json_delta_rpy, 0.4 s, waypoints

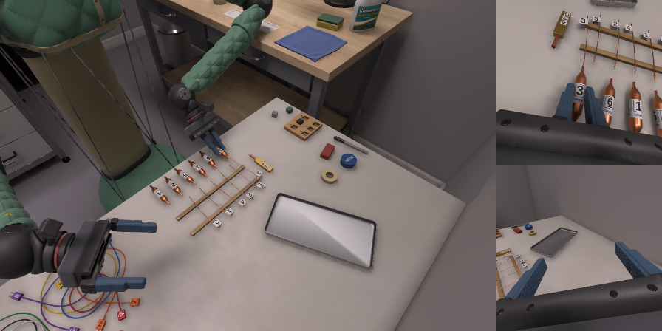R 781 -338 228, 74 64 -21, 68 -69 26, 110. L 581 67 24, 73 -6 -68, -8 -100 0, 18. Camera 1058 -369 717, -39 49 -78, 79 61 -2

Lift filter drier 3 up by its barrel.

{"right": {"position": {"x": -10.2, "y": 40.3, "z": -2.1}, "rotation": {"roll": -4.5, "pitch": -1.0, "yaw": 8.6}, "grip": 0.64}, "left": {"position": {"x": 5.2, "y": -3.7, "z": 49.1}, "rotation": {"roll": 1.1, "pitch": -1.1, "yaw": -7.8}, "grip": 0.01}}
